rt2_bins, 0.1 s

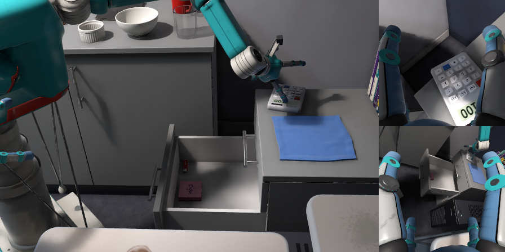R 392 -60 587, -31 85 -43, 95 28 -13, 126, tips 0 -73 123, 72 0 123, 0 72 123, -72 0 123. L 369 775 381, -12 85 -52, 78 40 48, 126, tips 0 73 123, 73 0 123, 0 -92 112, -97 0 108. Camera 1103 -178 1056, -63 50 -60, 65 76 -6

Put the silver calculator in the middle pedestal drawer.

0 128 128 128 128 128 128 0 128 128 128 128 128 128 128 128 128 128 128 128 130 131 127 129 124 141 0 128 128 128 128 128 128 128 128 128 128 128 128
